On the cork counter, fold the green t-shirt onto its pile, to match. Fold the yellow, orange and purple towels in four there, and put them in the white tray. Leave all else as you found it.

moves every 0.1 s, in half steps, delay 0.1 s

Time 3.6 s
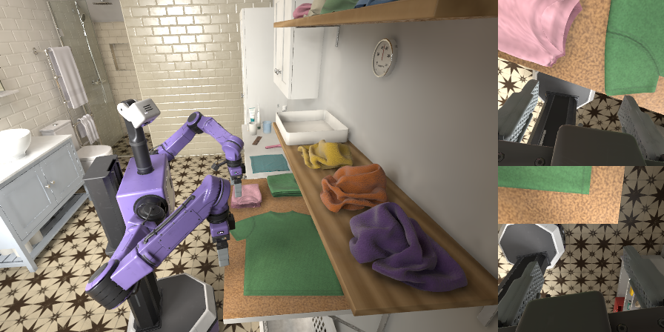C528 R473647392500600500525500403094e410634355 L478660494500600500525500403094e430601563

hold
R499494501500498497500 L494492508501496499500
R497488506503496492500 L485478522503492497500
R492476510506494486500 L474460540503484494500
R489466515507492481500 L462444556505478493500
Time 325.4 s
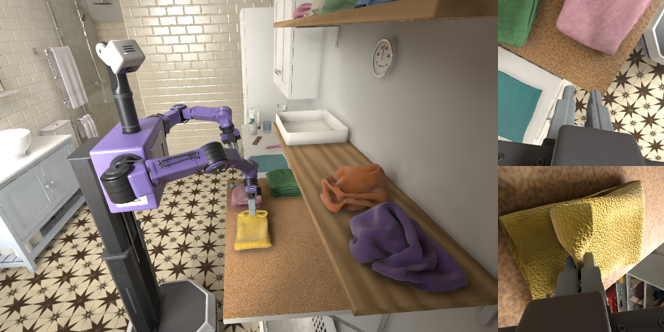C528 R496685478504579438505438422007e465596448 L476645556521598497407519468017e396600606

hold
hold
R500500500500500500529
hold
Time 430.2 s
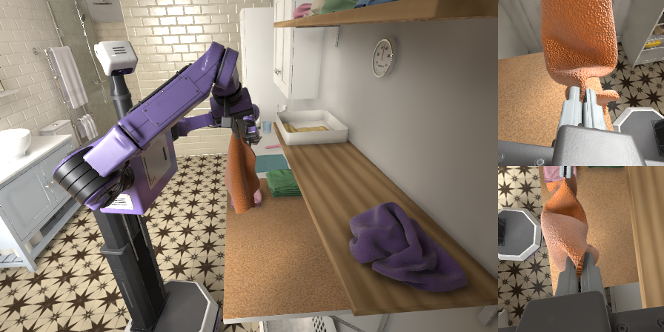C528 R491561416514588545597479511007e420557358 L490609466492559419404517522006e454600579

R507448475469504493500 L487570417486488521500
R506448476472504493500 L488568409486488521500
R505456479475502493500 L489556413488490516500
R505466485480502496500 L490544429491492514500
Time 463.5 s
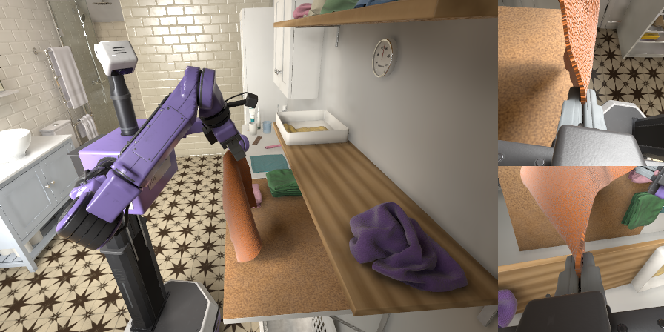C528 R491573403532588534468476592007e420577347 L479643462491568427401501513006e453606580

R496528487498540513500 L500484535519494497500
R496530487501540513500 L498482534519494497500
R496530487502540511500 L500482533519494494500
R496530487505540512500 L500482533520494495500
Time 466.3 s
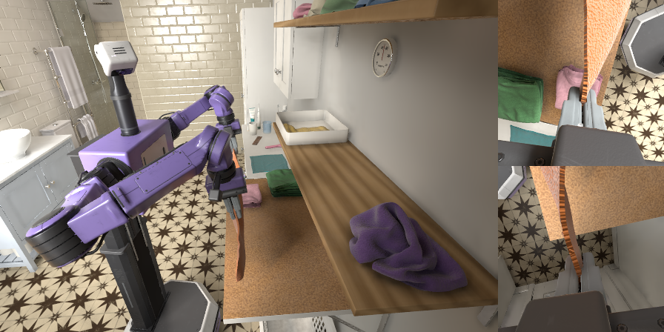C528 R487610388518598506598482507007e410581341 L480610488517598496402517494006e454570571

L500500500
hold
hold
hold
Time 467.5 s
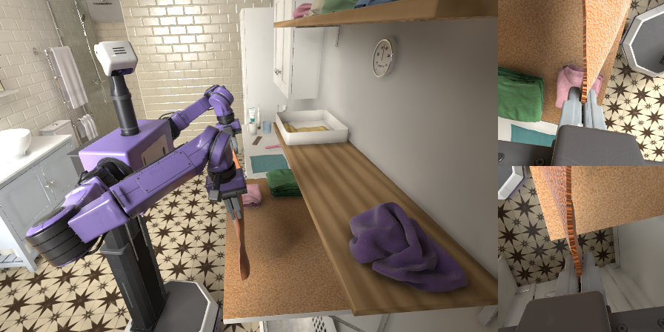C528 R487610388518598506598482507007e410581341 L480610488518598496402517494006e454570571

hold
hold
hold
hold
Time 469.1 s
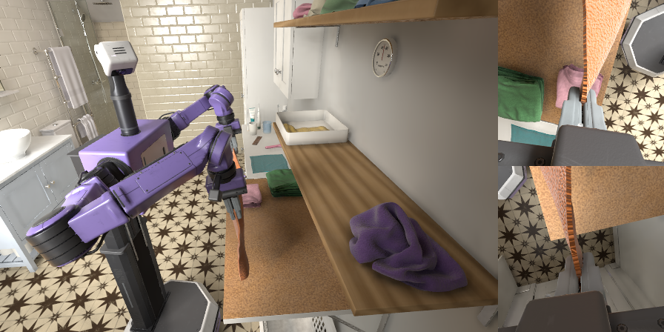C528 R487610388517598506598482507007e410581341 L480610488518598496402517494006e454570571

R496516496 L497518506503498500500
R496530493499502501500 L495532507
R495538491496502501500 L495540510506498500500
R496542490494502500500 L494544508506498500500
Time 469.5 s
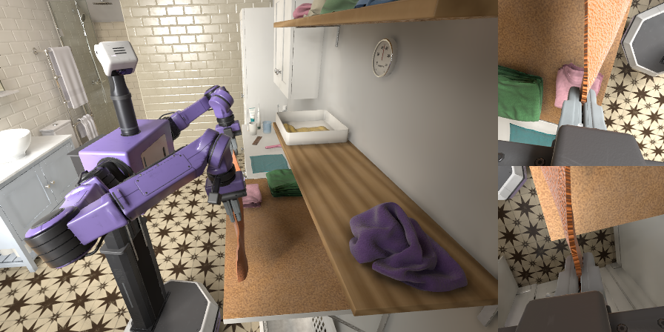C528 R487613387517598506598482506007e409582341 L480613488518598497402517494006e454571571

R496542490494502500500 L495544510506498500500
R496538493494500500500 L495538507
R496530496 L495530507503500500500
R497516497
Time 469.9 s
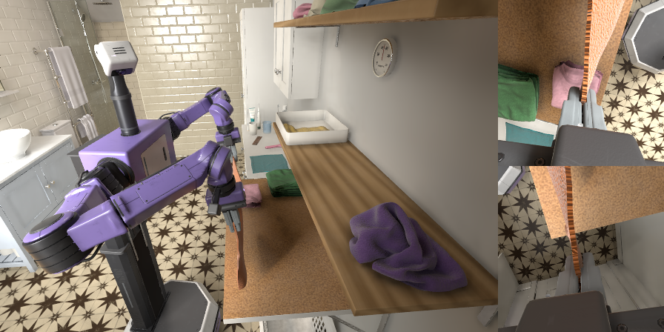C528 R486620386517598502598483506007e408584340 L479621490517599500402517493006e455573572

hold
L500500500
R500500500 L500500500
hold
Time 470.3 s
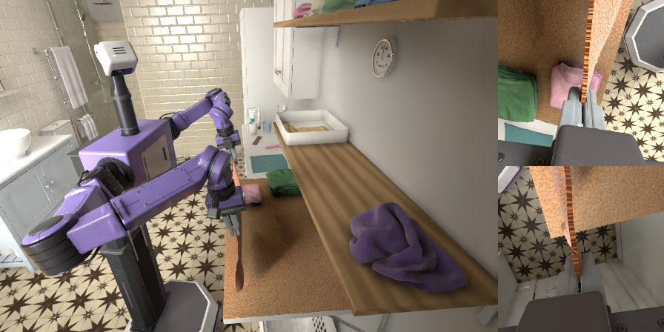C528 R486623385517598502598483506007e407585339 L479623490517599501402517494006e455574572

hold
hold
hold
hold
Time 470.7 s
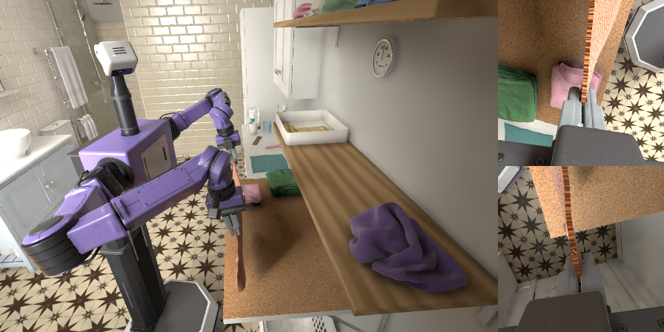C528 R486623385517598502598483506007e407585339 L479623490517599501402517494006e455574572

hold
hold
hold
hold
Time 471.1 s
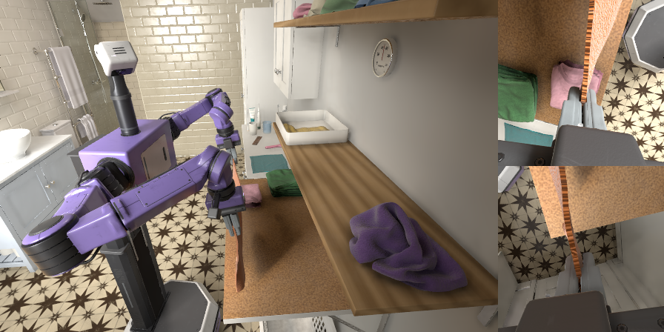C528 R486623385517598502598483506007e407585339 L479623490517599501402517494006e455574572

hold
hold
hold
hold
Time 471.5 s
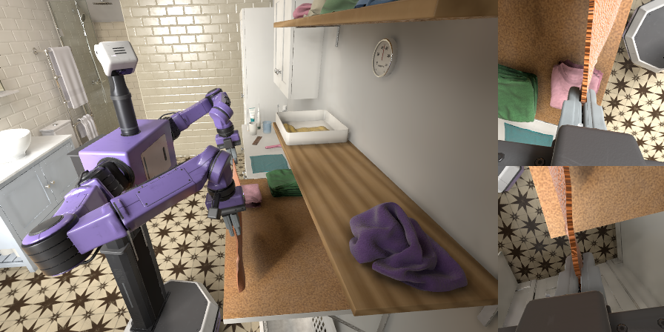C528 R486623385517598502598483506007e407585339 L479623490517599501402517494006e455574572

hold
hold
hold
hold
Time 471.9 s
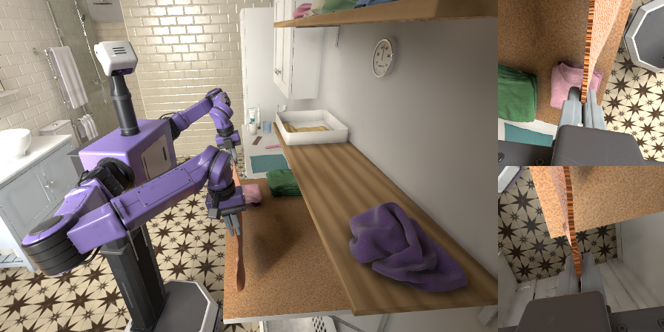C528 R486623385517598502598483506007e407585339 L479623490517599501402517494006e455574572

hold
hold
hold
hold
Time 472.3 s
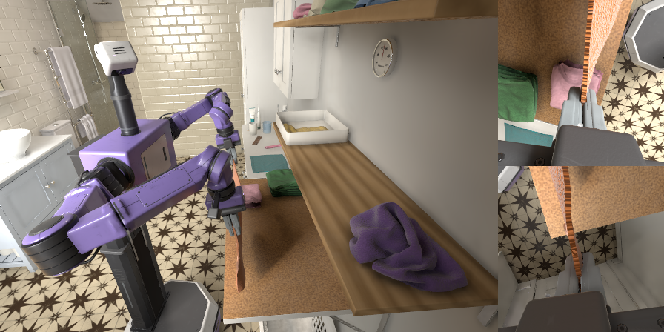C528 R486623385517598502598483506007e407585339 L479623490517599501402517494006e455574572

hold
hold
hold
hold
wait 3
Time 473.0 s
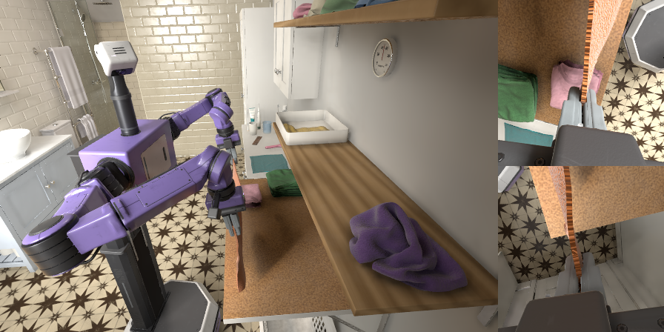C528 R486623385517598502598483506007e407585339 L479623490517599501402517494006e455574572

hold
hold
hold
hold
hold
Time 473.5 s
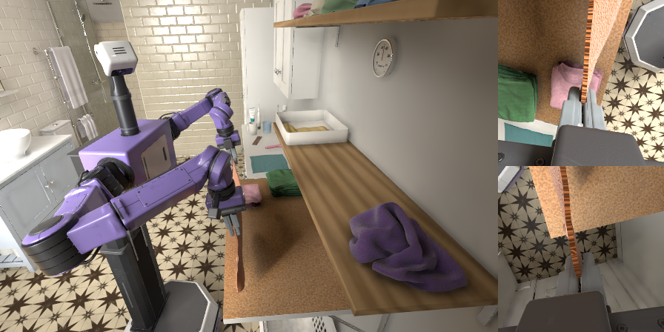C528 R486623385517598502598483506007e407585339 L479623490517599501402517494006e455574572

hold
hold
hold
hold
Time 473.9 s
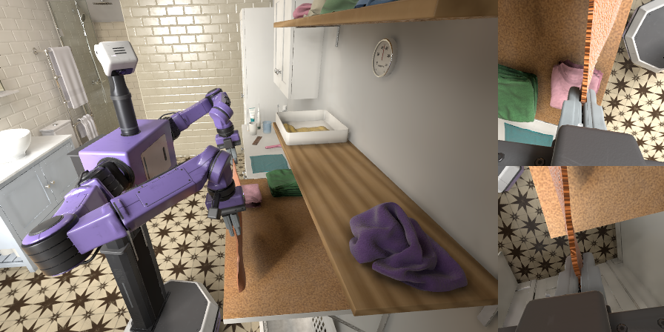C528 R486623385517598502598483506007e407585339 L479623490517599501402517494006e455574572

hold
hold
hold
hold
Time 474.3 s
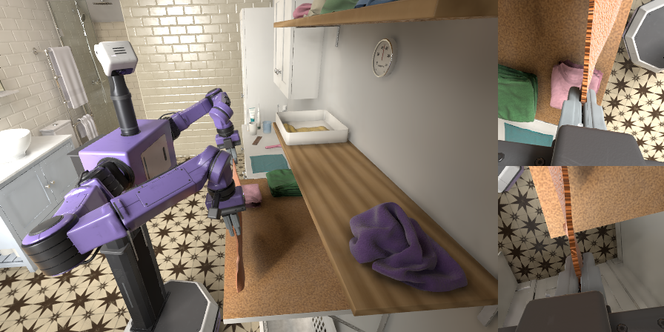C528 R486623385517598502598483506007e407585339 L479623490517599501402517494006e455574572

hold
hold
hold
hold
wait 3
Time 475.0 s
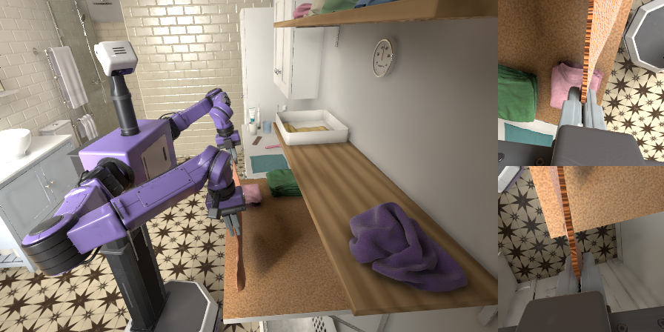C528 R486623385517598502598483506007e407585339 L479623490517599501402517494006e455574572

hold
hold
hold
hold
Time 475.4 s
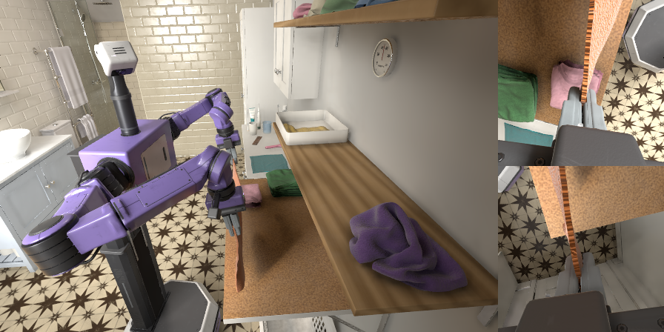C528 R486623385517598502598483506007e407585339 L479623490517599501402517494006e455574572

hold
R503516500499500499500 L503516503501500499500
R509536498 L507534505502498496500
R513560496499500496500 L514558506502498493500
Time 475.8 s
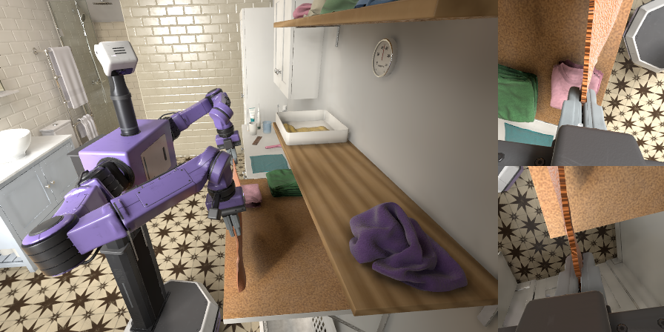C528 R486624385518598501598482506007e407585339 L479624491518598501402518494006e455574572

R520572495500500492500 L519572507500500492500
R533574497501500489500 L532574506501500489500
R544568501502500485500 L544568507501500486500
R552562501501500483500e514526501 L551562506501500483500
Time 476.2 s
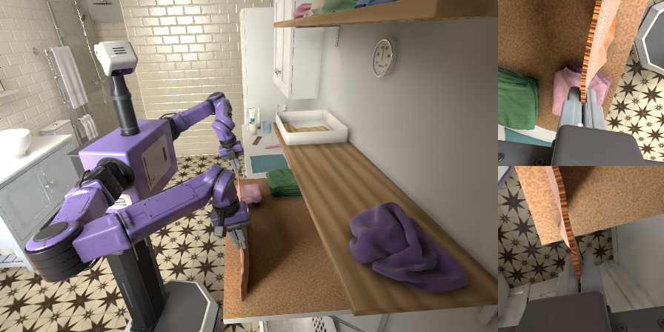C528 R490636385522597501597478506007e407588339 L483636492523597502403523493006e456579573

R555560501501500480500 L555560504501500480500e511534498
R558558502501500480500 L558558504501500480500e512534495
R559556503501500480500 L561556505501500480500e510530496
R563552505501500480500 L563552505501500480500
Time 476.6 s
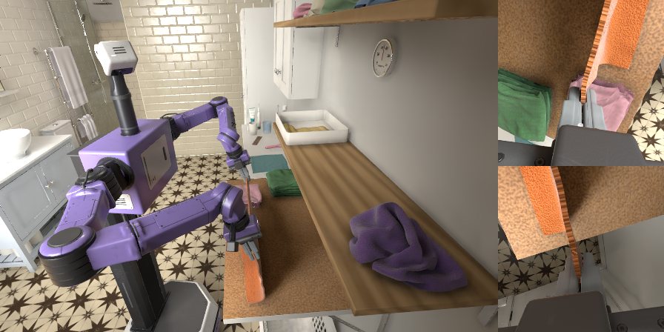C528 R500647385532595502594468506007e411593340 L493647492533594503406533493006e458584573

R566548505501500480500 L566548505500500482500
R568546504501500480500 L568548504501500483500
R569546502501500480500 L569548505501500483500
R569546505501500483500 L569546505502500482500
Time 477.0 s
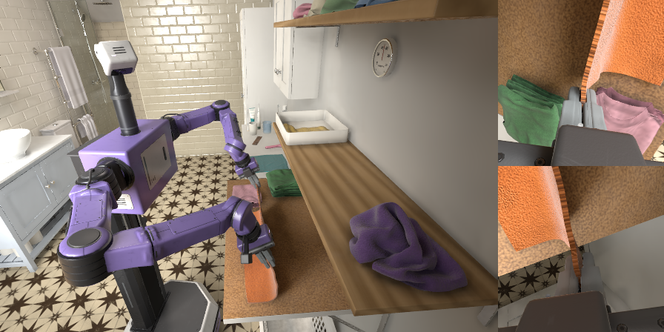C528 R513657386544590503590456506007e418596342 L506657493544590503410544494006e461590570

R571546504501500483500 L571544504501500480500
R572542505501500483500 L572544505501500483500
R573542504501500483500e544528528 L575542505499500484500
R576540504501500486500e544530531 L576540507501500486500
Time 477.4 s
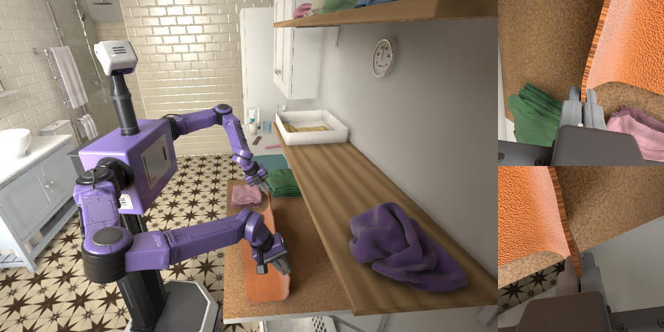C528 R526665387552586503585448506007e425600347 L519665494552585504415552494006e463594567

R575540503501500486500 L573540504501502486500
R565532503501500489500 L565534503501500489500
R551526503501500489500 L551526503500500492500
R531514502 L531514502500500494500
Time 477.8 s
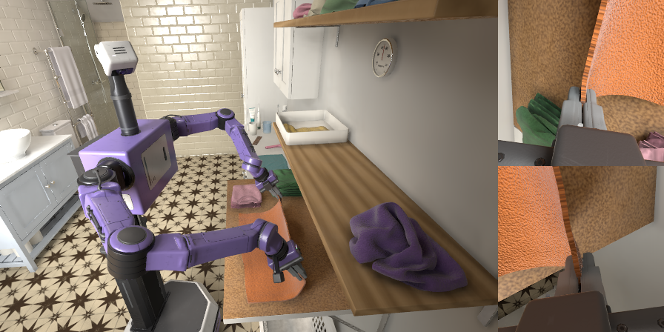C528 R537672388556583504582444506007e431603351 L530672495557582505418557494006e464598565

hold
hold
hold
hold
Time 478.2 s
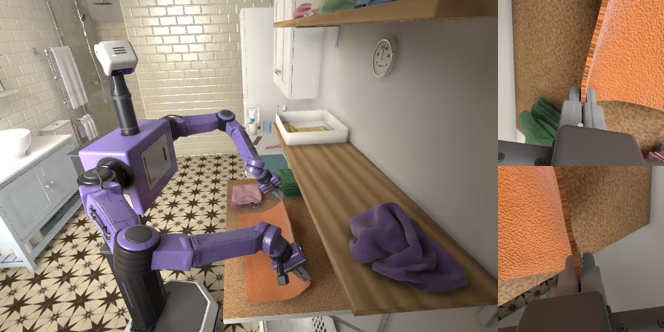C528 R540673388558581504581441506007e434605353 L533673495559581504419559495006e465600563

hold
hold
R500498500
hold
R500498500
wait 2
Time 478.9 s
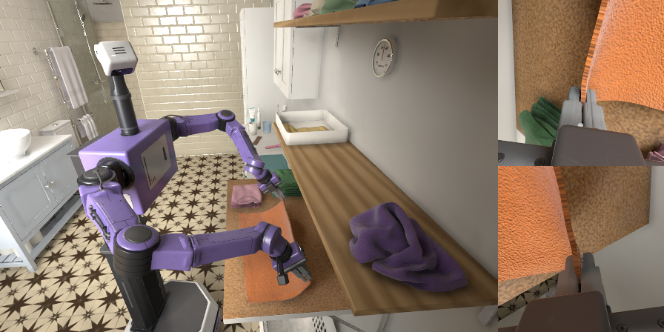C528 R540673388558581504581441506007e434605353 L533673495559581505419559495006e465600563

R490494498 L486496499499500499500
R476488497500500497500 L472490499
R461480495 L453482496
R449478497500498497500 L441478494499498499500
R445480496500498497500 L434480495500498497500
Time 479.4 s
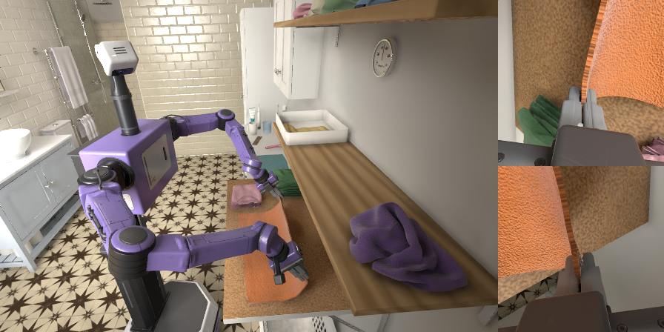C528 R535671387559580504580441506007e429603349 L527671495559580504420559494006e464598566

R442488496500498497500 L431488495500496497500
R442496496500498497500e448502469 L431496495e491508511
R439504495500496497500 L430502493500496497500e492524512
R441512494 L431510492e491544511
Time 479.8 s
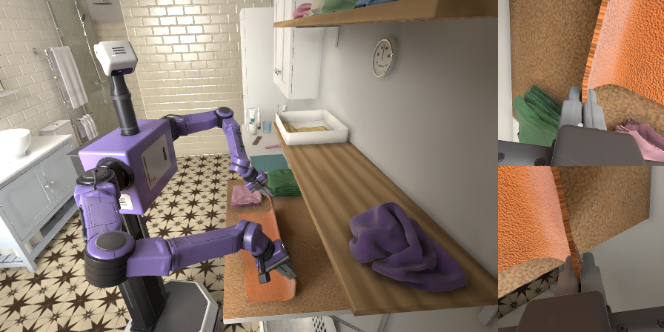C528 R526668386561579505579439506007e422602345 L517669494561579505421561493006e463597568

R442516496502496496500 L432516494502496496500e493550507
R445522496 L437524495502496496500e491556505
R446528494502498496500 L437530495500498494500e490556501
R449532494500498494500 L439534495500498494500e490554498
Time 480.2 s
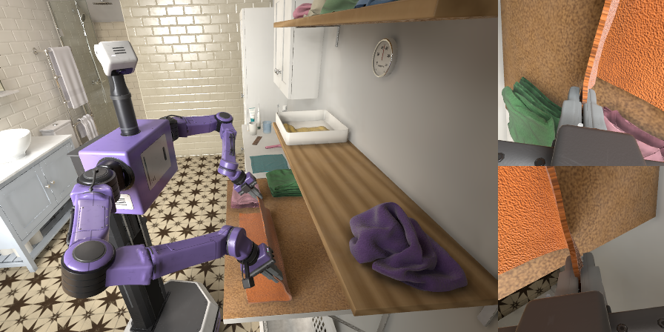C528 R515671385562578506578437508007e411603340 L503672492562578506422562491006e461608570

R451538496502498493500 L441536494502498493500e492552494
R453542496500498492500 L446540494502498493500e492552491
R458546495500498492500 L452544495500498492500e491552490
R465550497500498492500 L459550496502498490500e488556489
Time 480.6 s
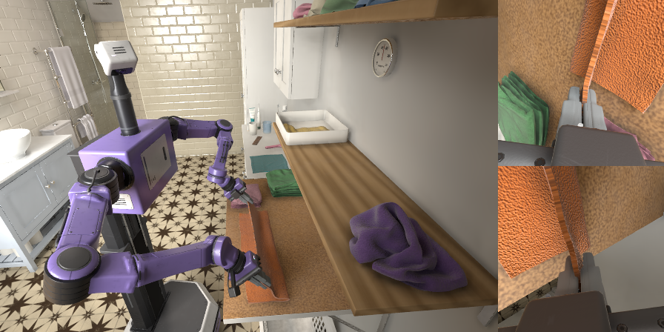C528 R507677385565576507575435508007e406605338 L494677491565576507425565491006e459615569

R472550499502498490500 L465552497502498490500e485558489
R479546500 L476548497502500490500e479556492
R484538501502498493500 L486538499500500492500e477548499
R493524501 L494524500
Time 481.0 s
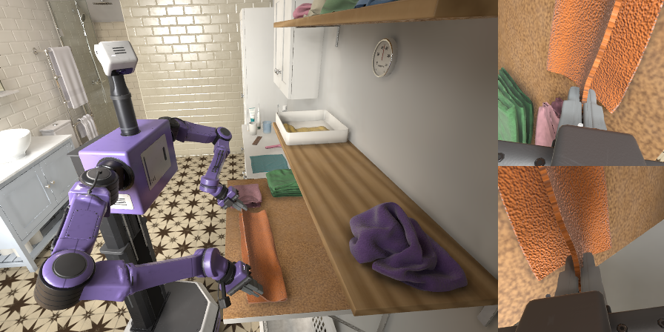C528 R502686384569572509572431509007e402607338 L488686491569572509429569491006e457625567

R496512501500500497500
hold
hold
hold
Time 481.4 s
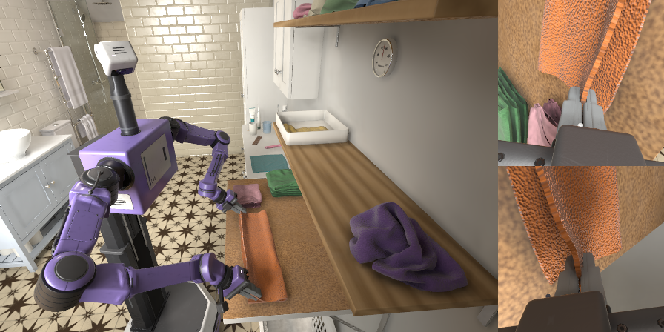C528 R500689384570571509570429509007e402609338 L487689491570570509430571491006e455629567

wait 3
R501498501500500500511 L500500500500500500512
hold
hold
R500500500
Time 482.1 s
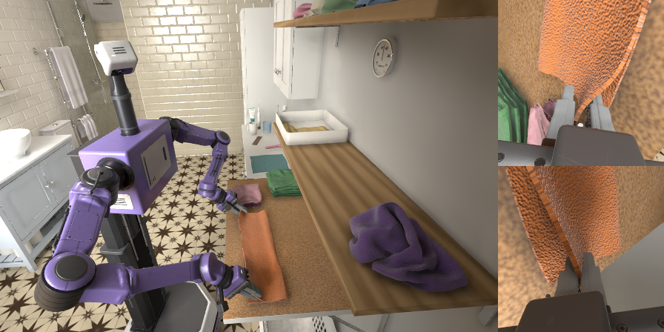C528 R501689384570571509570429509007e402609338 L487689491570571509430571491018e455629567

hold
hold
hold
hold
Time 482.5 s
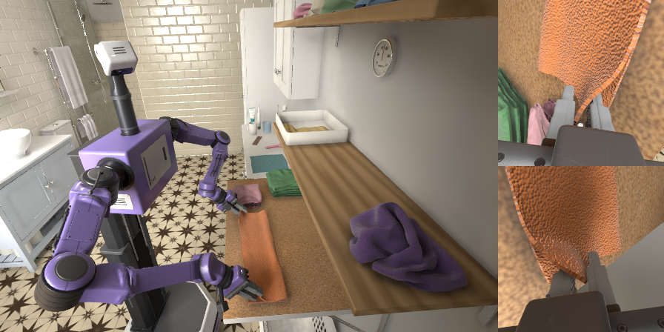C528 R501689384570571509570429509018e402609338 L487689491570571509430571491018e455629567

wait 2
R497496500 L497496500
R483480496 L483480499
R466460495 L469462498
R454444493 L459448496
R452442495 L458448495
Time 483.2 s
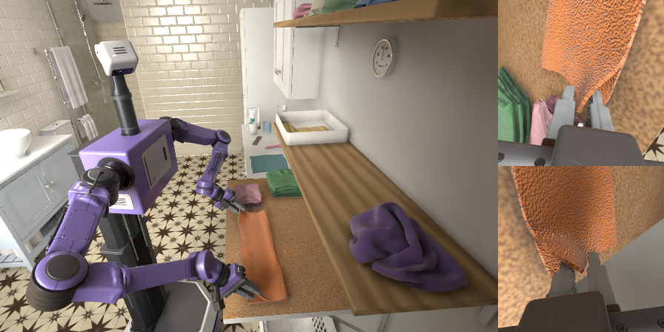C528 R497685384570571509570429509018e399607337 L484685490570571508430571491018e455628567

R468460497 L470464497
hold
R497498500
L503500500
